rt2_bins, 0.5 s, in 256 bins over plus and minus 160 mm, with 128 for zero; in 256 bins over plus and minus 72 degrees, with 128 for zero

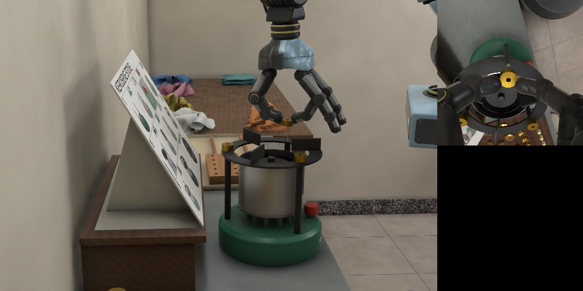R 429 363 1054, -6 -1 -100, -99 9 6, 17, tips 0 -24 158, 30 106 171, 0 17 160, -30 105 171. Base. Camera 241 1598 1369, 25 -92 -29, -96 -27 0

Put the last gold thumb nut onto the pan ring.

0 127 125 111 124 130 128 251 128 128 128 128 129 127 128 128 128 128 129 128 128 128 128
